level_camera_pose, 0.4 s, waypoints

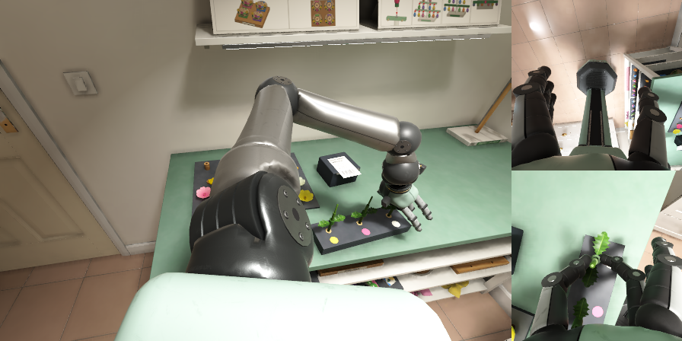R 437 551 476, 43 86 27, 57 -2 -82, 11, tips 0 -17 145, 23 84 142, 0 12 146, -23 84 142. L -434 310 -89, 0 100 0, 7 0 100, 126, tips 0 76 145, 23 -74 147, 0 -74 147, -23 -74 147. Base. Head -86 41. Camera 644, 0 65 76, 100 0 0
R609638369543586527557498418011t500500500i500500500m500500500r500500500 L392578228500600500507500600126t500500500i500500500m500500500r500500500 B500500500 E500500

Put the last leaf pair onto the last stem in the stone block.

R609638369542586527557498418024t500493500i500507496m500508500r500507496 E501500
